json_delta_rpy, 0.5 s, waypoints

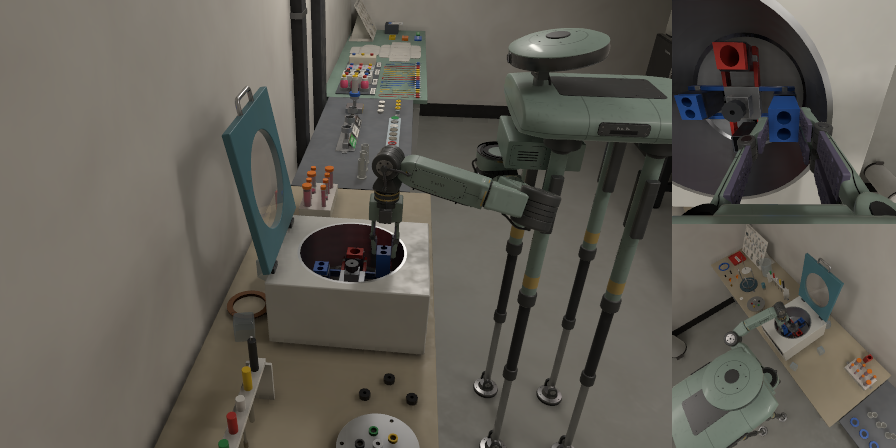R 538 298 216, 0 1 -100, -100 -1 0, 36. Base. Camera 501 1542 1036, 11 -85 -52, -99 -13 0

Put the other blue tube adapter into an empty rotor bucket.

{"arm": {"position": {"x": -0.4, "y": -0.6, "z": -13.5}, "rotation": {"roll": -0.1, "pitch": 0.0, "yaw": 0.0}, "grip": 0.20}, "base": {"forward": -0.1, "left": 0.2, "turn_left": 0.0}}
